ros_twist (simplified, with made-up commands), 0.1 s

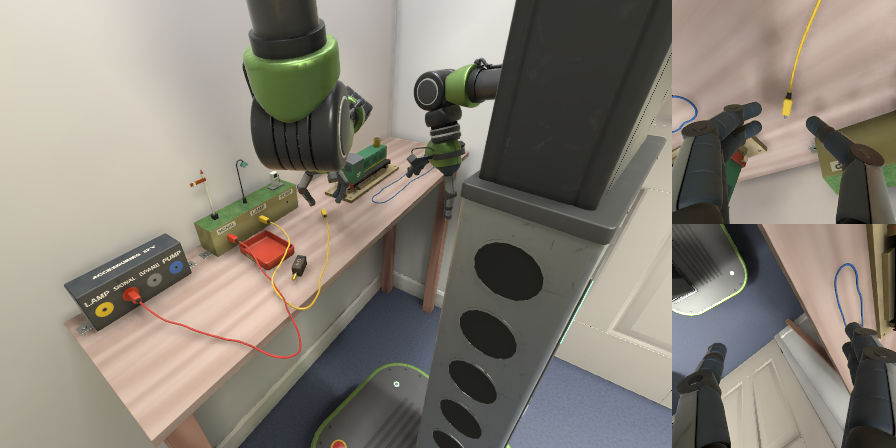R 177 -243 84, 28 -17 -94, 89 -32 32, 126, tips 0 -75 146, 12 74 147, -12 74 147. L 382 -81 58, 14 -12 -98, 48 88 -4, 49, tips 0 33 145, 12 -33 147, -12 -32 147. Base. Camera -183 396 464, 62 -56 -55, -69 -72 -5

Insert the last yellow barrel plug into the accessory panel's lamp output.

right_twist: {linear: {x: 0.000, y: 0.000, z: 0.000}, angular: {x: 0.00, y: 0.00, z: 0.00}}
right_gripper: {position: 0.126}
right_thumb: {thumb_x: 0.000, thumb_y: 0.000, thumb_z: 0.000}
right_index: {index_x: 0.000, index_y: 0.000, index_z: 0.000}
right_middle: {middle_x: 0.000, middle_y: 0.000, middle_z: 0.000}
left_twist: {linear: {x: 0.009, y: 0.011, z: -0.083}, angular: {x: 0.20, y: 0.25, z: 0.02}}
left_gripper: {position: 0.039}
left_thumb: {thumb_x: 0.000, thumb_y: 0.000, thumb_z: 0.000}
left_index: {index_x: 0.000, index_y: 0.000, index_z: 0.000}
left_middle: {middle_x: 0.000, middle_y: 0.000, middle_z: 0.000}
cmd_vel: {linear: {x: 0.000, y: 0.000}, angular: {z: 0.00}}
